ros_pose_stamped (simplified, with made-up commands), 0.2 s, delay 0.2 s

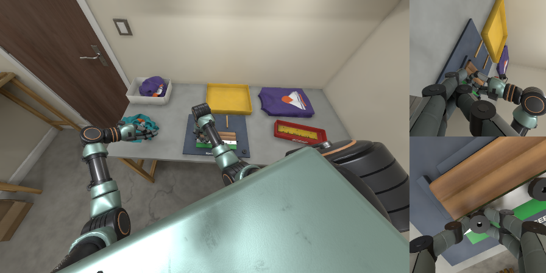R 504 -193 858, 0 0 -100, -83 -55 0, 15, tips 0 -16 145, 12 16 146, -12 16 146. L 573 36 1008, 18 -85 -50, 10 -49 87, 0, tips 0 -27 140, 12 -23 156, -12 -19 154. Base. Camera 117 -29 1554, 48 -23 -85, -42 -91 0
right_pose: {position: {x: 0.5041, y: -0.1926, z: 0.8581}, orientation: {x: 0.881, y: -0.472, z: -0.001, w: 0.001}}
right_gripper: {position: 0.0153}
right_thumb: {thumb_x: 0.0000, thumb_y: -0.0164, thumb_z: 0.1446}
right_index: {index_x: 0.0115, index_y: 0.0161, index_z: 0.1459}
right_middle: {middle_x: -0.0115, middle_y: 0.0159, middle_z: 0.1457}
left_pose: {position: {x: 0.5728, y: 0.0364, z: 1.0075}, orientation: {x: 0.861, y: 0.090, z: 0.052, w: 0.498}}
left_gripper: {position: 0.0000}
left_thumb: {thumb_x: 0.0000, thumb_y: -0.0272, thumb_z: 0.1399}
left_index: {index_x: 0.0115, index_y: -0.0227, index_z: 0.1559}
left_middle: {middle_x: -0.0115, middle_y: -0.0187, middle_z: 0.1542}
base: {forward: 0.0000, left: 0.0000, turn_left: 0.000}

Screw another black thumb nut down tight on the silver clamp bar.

right_pose: {position: {x: 0.5041, y: -0.1930, z: 0.8585}, orientation: {x: 0.772, y: -0.635, z: -0.002, w: 0.001}}
right_gripper: {position: 0.0236}
right_thumb: {thumb_x: 0.0000, thumb_y: -0.0206, thumb_z: 0.1451}
right_index: {index_x: 0.0115, index_y: 0.0206, index_z: 0.1463}
right_middle: {middle_x: -0.0115, middle_y: 0.0205, middle_z: 0.1460}
left_pose: {position: {x: 0.5726, y: 0.0366, z: 1.0078}, orientation: {x: 0.861, y: 0.090, z: 0.052, w: 0.498}}
left_thumb: {thumb_x: 0.0000, thumb_y: -0.0323, thumb_z: 0.1358}
left_index: {index_x: 0.0115, index_y: -0.0175, index_z: 0.1568}
left_middle: {middle_x: -0.0115, middle_y: -0.0142, middle_z: 0.1529}
base: {forward: -0.0001, left: -0.0002, turn_left: 0.001}
